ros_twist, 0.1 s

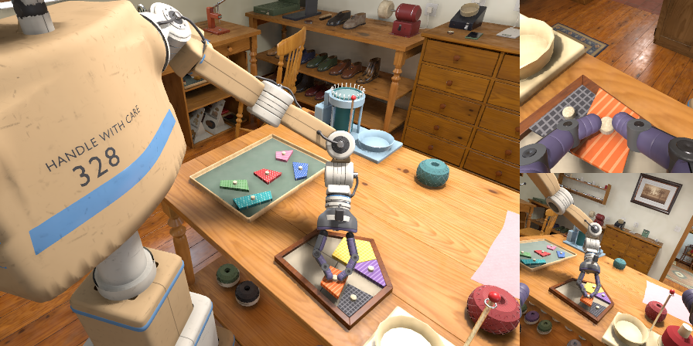R 371 -261 336, 14 99 -7, 95 -11 28, 126, tips 0 -74 146, 0 74 147. L 438 151 61, 12 -79 -60, -99 -15 0, 8, tips 0 13 146, 0 -12 146. Base. Camera 449 -389 724, -26 77 -59, 95 29 -3

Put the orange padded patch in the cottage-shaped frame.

right_twist: {linear: {x: -0.001, y: -0.004, z: -0.001}, angular: {x: 0.00, y: 0.00, z: 0.00}}
right_gripper: {position: 0.126}
right_thumb: {thumb_x: 0.000, thumb_y: 0.000, thumb_z: 0.000}
right_index: {index_x: 0.000, index_y: 0.000, index_z: 0.000}
left_twist: {linear: {x: 0.000, y: -0.002, z: -0.021}, angular: {x: -0.01, y: -0.01, z: -0.05}}
left_gripper: {position: 0.000}
left_thumb: {thumb_x: 0.000, thumb_y: 0.000, thumb_z: 0.000}
left_index: {index_x: 0.000, index_y: 0.000, index_z: 0.000}
cmd_vel: {linear: {x: 0.000, y: 0.000}, angular: {z: 0.00}}
